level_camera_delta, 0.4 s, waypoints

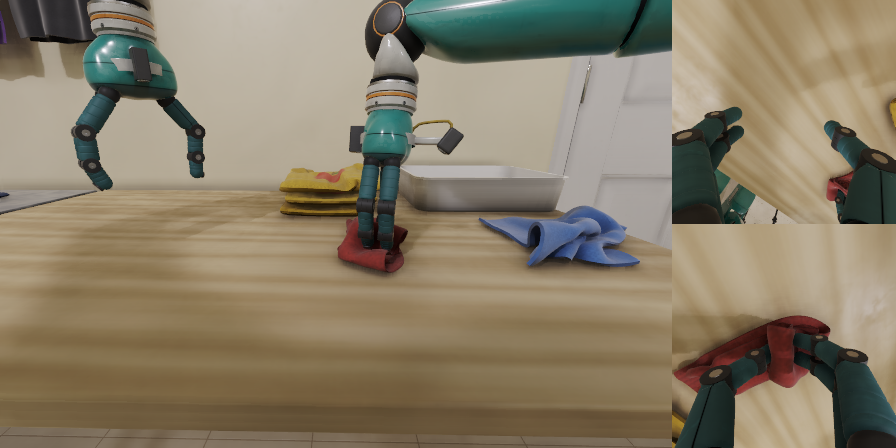R 55 121 344, -6 99 -15, -30 -16 -94, 15, tips 0 -16 144, 12 17 146, -12 17 145. L -236 45 376, 1 100 0, 69 -1 72, 91, tips 0 54 146, 12 -54 147, -12 -54 147. Base. Head 0 17. Camera 928, 0 30 96, 100 0 0

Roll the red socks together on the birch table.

R500501503500500500485t500507499i500494499m500495499 L500500500500500500501t500500500i500500500 B500500500
